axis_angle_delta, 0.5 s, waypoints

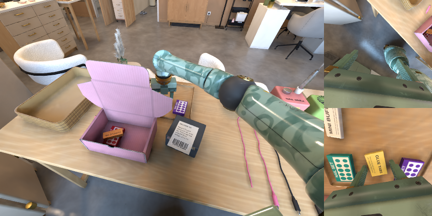R 638 -152 23, -1 0 -100, -19 -98 0, 64. L 363 440 312, 0 0 -100, 0 -100 0, 110. Base. Head -15 47. Camera 168 -20 492, 66 -17 -73, -26 -97 0

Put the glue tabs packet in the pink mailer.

right position: 0.0 0.0 -0.2; rotation: -0.17 -0.61 -0.78 0.5; gripper: 5.8
left position: 0.0 0.0 0.0; rotation: 0.19 0.94 0.28 0.2
base: 0.0 0.0 0.0
head: 0.1 0.0
